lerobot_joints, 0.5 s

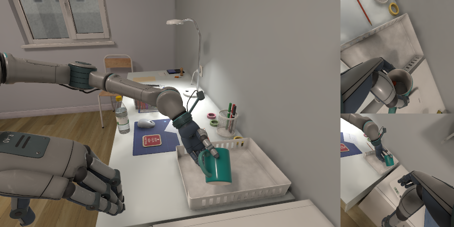R joints 142 30 49 120 80 45 -132, 489 0 929, 0 0 -100, 88 47 0, 93, tips 15 -10 122, 21 103 119, 4 105 123, -13 105 119, -28 101 98. L joints 58 55 115 75 80 45 -74, 711 253 799, 57 -80 -19, -27 -40 88, 64, tips 15 -7 123, 21 -86 123, 4 -85 123, -13 -80 119, -28 -81 106. Torso joints 706. Camera 648 -130 1152, -15 86 -48, 99 16 -2
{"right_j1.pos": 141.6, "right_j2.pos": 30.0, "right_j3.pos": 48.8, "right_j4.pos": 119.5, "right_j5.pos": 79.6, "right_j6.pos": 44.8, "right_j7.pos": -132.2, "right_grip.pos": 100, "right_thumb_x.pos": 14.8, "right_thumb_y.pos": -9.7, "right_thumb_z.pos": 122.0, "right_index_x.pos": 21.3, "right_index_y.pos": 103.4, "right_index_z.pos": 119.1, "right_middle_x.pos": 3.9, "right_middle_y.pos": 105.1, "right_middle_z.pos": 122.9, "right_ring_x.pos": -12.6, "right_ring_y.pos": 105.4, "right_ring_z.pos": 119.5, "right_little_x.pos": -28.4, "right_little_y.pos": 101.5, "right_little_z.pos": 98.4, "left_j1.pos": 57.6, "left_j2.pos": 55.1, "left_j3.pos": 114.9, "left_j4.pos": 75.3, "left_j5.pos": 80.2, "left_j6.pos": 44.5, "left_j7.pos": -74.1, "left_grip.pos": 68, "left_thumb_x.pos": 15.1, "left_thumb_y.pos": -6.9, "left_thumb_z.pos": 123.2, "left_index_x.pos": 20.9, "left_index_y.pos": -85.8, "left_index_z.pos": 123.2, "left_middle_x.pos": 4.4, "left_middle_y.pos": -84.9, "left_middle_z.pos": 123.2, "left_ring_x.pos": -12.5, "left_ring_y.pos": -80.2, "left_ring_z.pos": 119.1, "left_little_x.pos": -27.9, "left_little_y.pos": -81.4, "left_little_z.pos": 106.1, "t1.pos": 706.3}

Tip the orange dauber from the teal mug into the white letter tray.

{"right_j1.pos": 141.6, "right_j2.pos": 30.1, "right_j3.pos": 48.8, "right_j4.pos": 119.5, "right_j5.pos": 79.6, "right_j6.pos": 44.8, "right_j7.pos": -132.2, "right_grip.pos": 100, "right_thumb_x.pos": 14.8, "right_thumb_y.pos": -9.7, "right_thumb_z.pos": 122.0, "right_index_x.pos": 21.3, "right_index_y.pos": 103.4, "right_index_z.pos": 119.1, "right_middle_x.pos": 3.9, "right_middle_y.pos": 105.1, "right_middle_z.pos": 122.9, "right_ring_x.pos": -12.6, "right_ring_y.pos": 105.3, "right_ring_z.pos": 119.5, "right_little_x.pos": -28.4, "right_little_y.pos": 101.5, "right_little_z.pos": 98.4, "left_j1.pos": 53.1, "left_j2.pos": 49.8, "left_j3.pos": 121.4, "left_j4.pos": 65.9, "left_j5.pos": 94.8, "left_j6.pos": 43.1, "left_j7.pos": -73.0, "left_grip.pos": 52, "left_thumb_x.pos": 17.5, "left_thumb_y.pos": -46.0, "left_thumb_z.pos": 112.9, "left_index_x.pos": 20.8, "left_index_y.pos": -70.0, "left_index_z.pos": 124.0, "left_middle_x.pos": 4.6, "left_middle_y.pos": -68.9, "left_middle_z.pos": 120.2, "left_ring_x.pos": -11.9, "left_ring_y.pos": -76.6, "left_ring_z.pos": 118.9, "left_little_x.pos": -28.0, "left_little_y.pos": -81.4, "left_little_z.pos": 106.0, "t1.pos": 706.3}
